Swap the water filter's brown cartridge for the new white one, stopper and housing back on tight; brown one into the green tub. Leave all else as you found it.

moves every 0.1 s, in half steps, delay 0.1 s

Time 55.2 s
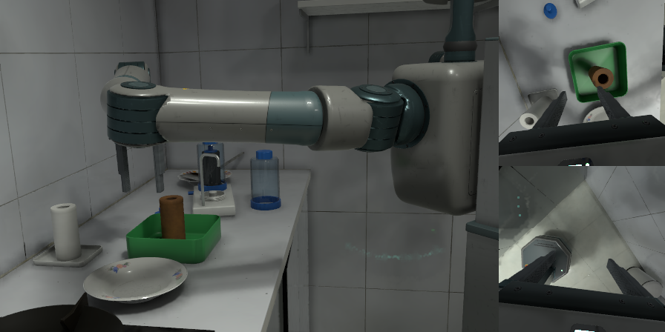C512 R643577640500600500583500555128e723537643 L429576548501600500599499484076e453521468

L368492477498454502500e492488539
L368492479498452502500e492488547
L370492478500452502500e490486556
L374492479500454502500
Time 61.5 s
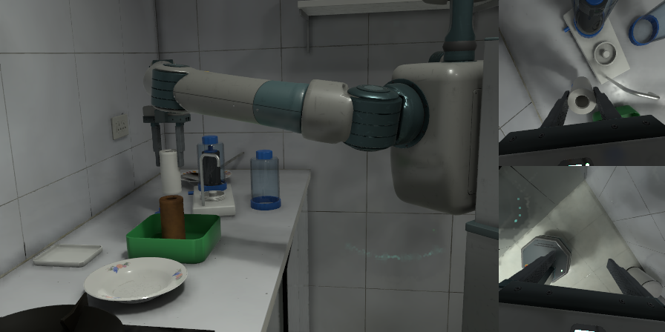C512 R644577640500600500583500555128e723537643 L443575622500600500595500467057e460514539

L628482559502528500500e529488555
L628486547502528500500e527484545
L608494535500524500500e523492540
L581502523500518500500e517500531
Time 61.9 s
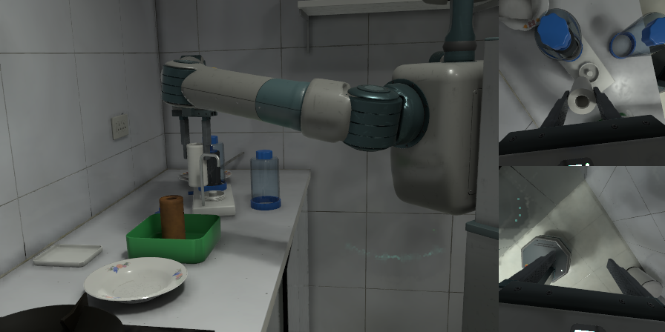C512 R644577640500600500583500555128e724537643 L460573630500600500590500455057e463513544

L548506512500512498500e511506522
hold
hold
hold
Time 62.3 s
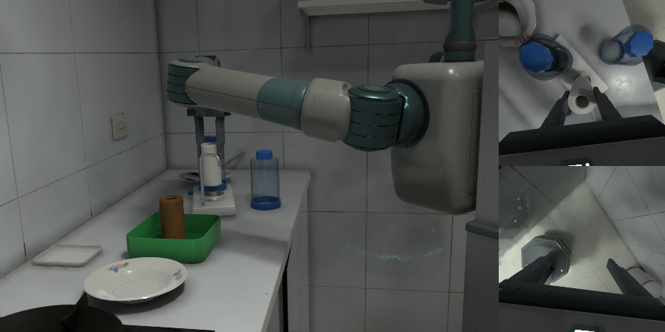C512 R644577640500600500583500555128e723537643 L468574633500600500586500449057e465512548

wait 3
L499498494
hold
hold
L499498496
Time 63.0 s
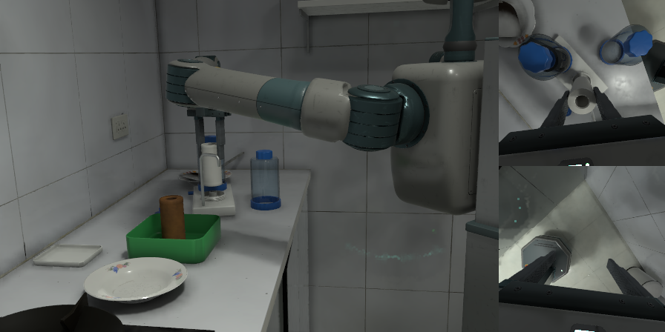C512 R644577640500600500583500555128e724537643 L468574632500600500586500449057e465512547

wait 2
L498512498
L498526498
L497536497
L499536496
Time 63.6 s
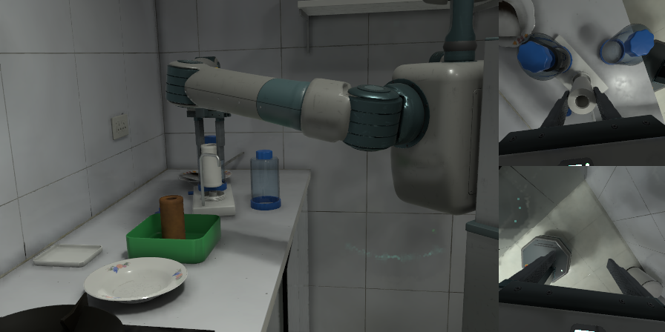C512 R644577640500600500583500555128e724537643 L468576633500600500586499449057e465514547

L499532496
L502530498
L502526498
L502530498
